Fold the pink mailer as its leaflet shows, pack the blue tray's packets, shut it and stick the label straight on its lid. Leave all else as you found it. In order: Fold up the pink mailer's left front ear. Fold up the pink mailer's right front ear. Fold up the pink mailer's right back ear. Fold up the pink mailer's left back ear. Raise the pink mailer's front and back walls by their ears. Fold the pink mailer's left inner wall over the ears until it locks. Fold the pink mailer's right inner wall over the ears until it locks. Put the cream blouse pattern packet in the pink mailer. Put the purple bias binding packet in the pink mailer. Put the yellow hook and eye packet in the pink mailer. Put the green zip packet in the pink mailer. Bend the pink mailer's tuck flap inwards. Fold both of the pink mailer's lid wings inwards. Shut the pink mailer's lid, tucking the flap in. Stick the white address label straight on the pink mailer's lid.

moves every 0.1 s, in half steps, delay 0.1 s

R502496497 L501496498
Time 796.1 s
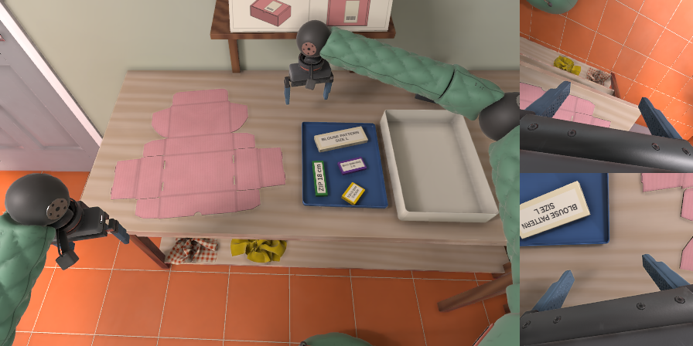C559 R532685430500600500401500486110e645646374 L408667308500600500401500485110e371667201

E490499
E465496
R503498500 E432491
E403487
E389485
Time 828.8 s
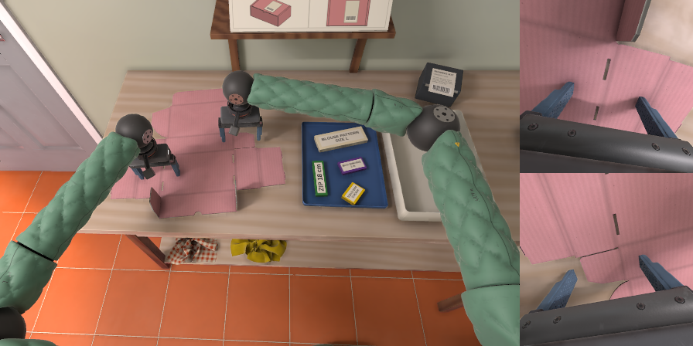C559 R481703407494600499401494492100e606657376 L418709377500600500400500492100e374655258

hold
hold
R498514500
R494528499
R494528499
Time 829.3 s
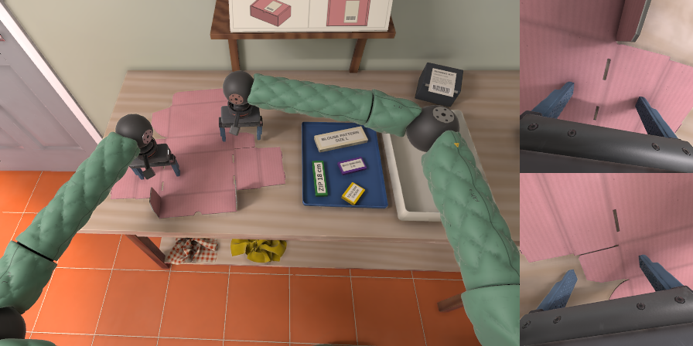C559 R480706408494600500401494492100e606657376 L418709377500600501400500492100e374655258

R498516500
R498506500
R494500499
R492500498
R492498498
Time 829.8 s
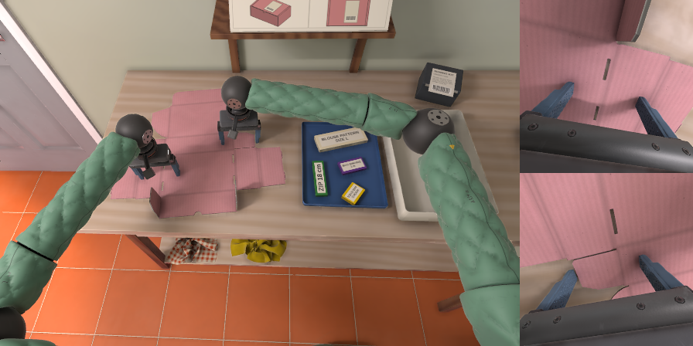C559 R479709408495600500400495492100e604660376 L418709377500600501400500492100e374655258

R495494497
R496486497
R495476497
R493470496
R489468496
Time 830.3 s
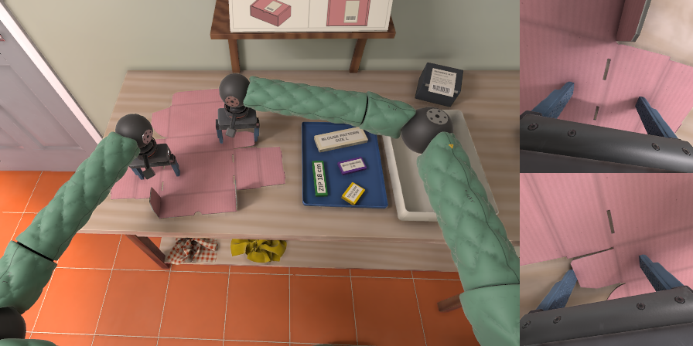C559 R478706408495600500400495492100e603659376 L418709377500600500400500491100e374655258

R487466495e478486498 Le506514513
R481466494e474482497
R476468495e472490497
R473470495
R469474494
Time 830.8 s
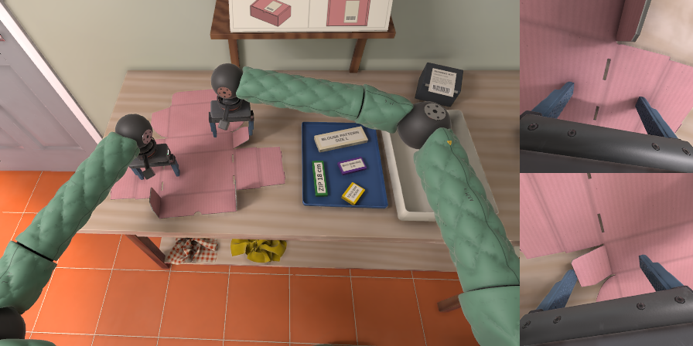C559 R474697408495600500400495492100e599653375 L418709377500600500400500491100e374655258

R467482493
R462488495
R460498494
R460510494
R458520494
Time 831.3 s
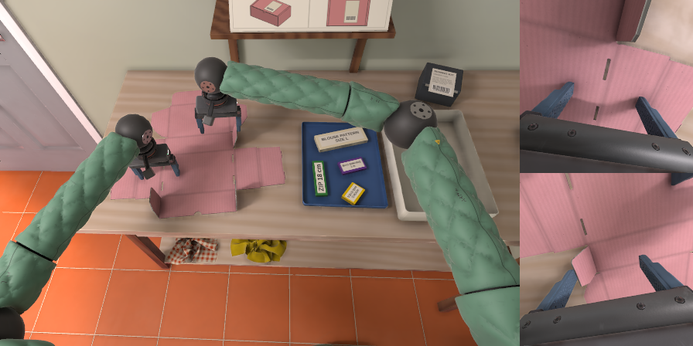C559 R463692407496600500400496492100e587650373 L418709377500600501400500491100e374654258

R456530493
R452542495
R452554495e455534491
R460566494
R476572499
